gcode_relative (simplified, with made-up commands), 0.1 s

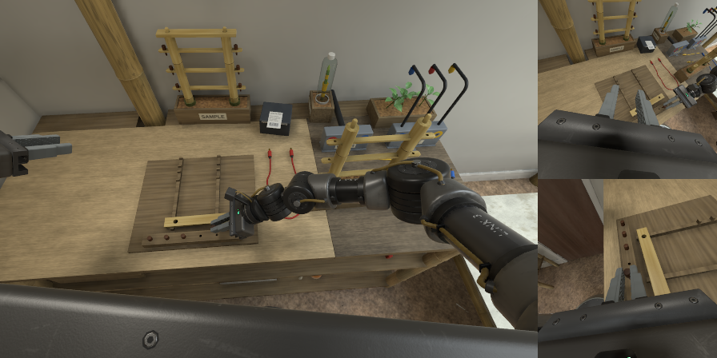R 393 179 101, -13 80 -59, 99 16 0, 11. L 424 454 396, 69 -38 -62, -48 -88 0, 31. Base. Head 5 57. Camera 120 6 795, 54 4 -84, 8 -100 0

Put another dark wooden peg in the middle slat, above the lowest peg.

T1 G91 G1 X1.7 Y-8.6 Z3.2 A0.0 B0.0 C-0.5 S0.4
